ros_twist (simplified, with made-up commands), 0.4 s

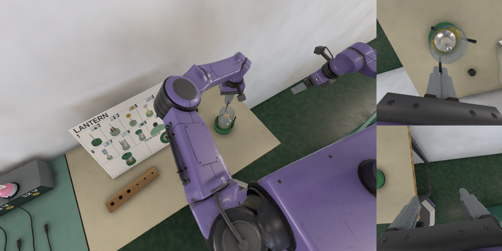R 403 -349 214, 33 7 -94, 20 -98 0, 82. L 499 -42 156, 0 0 -100, 35 94 0, 4. Base. Camera 120 299 814, 44 -16 -88, -39 -92 -3

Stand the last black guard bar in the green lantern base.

right_twist: {linear: {x: 0.000, y: 0.000, z: 0.000}, angular: {x: 0.00, y: 0.00, z: 0.00}}
right_gripper: {position: 0.082}
left_twist: {linear: {x: -0.004, y: 0.003, z: -0.040}, angular: {x: -0.01, y: -0.02, z: 0.00}}
left_gripper: {position: 0.000}
cmd_vel: {linear: {x: 0.000, y: 0.000}, angular: {z: 0.000}}
